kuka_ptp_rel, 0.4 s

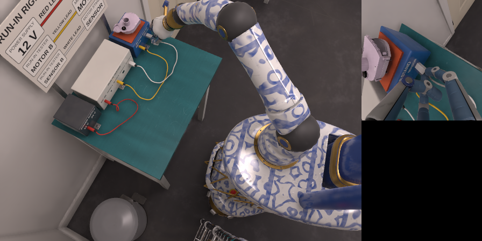R joints 34 54 -5 84 -112 -21 -85, 636 -350 58, 60 -9 -80, -78 17 -60, 23, tips 0 28 103, 8 12 146, -9 13 147. Torso joints 540. Base. Camera 291 287 1021, 11 -30 -95, -96 -29 -2

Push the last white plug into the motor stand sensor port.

PTP_REL {A1 1.56, A2 -0.95, A3 1.92, A4 2.39, A5 1.70, A6 1.35, A7 -3.32}
GRIP(4.9)
SET_thumb({thumb_x 0.0, thumb_y -0.1, thumb_z -2.1})
